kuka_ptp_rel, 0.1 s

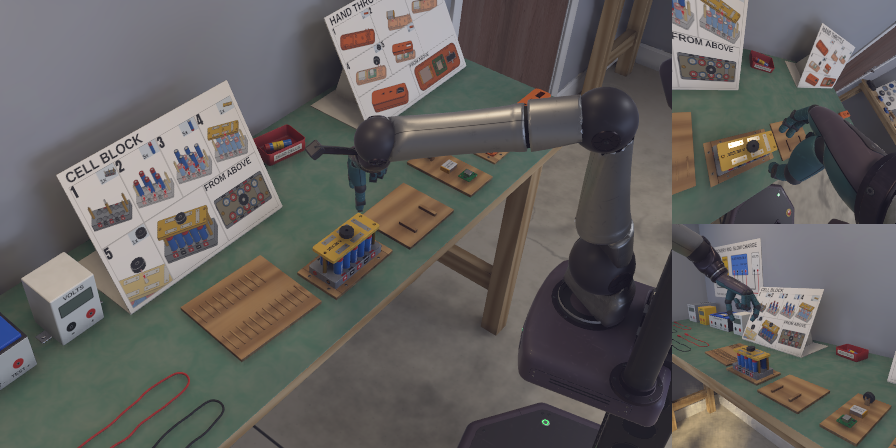R joints -50 15 -32 92 -30 71 89, 513 79 203, 0 1 -100, 50 -87 -1, 51, tips 15 14 124, 23 80 125, 6 79 125, -10 40 66, -22 39 60. Torso joints 593. Base. Camera 24 1193 1235, 32 -67 -68, -89 -45 2

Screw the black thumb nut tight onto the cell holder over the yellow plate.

END
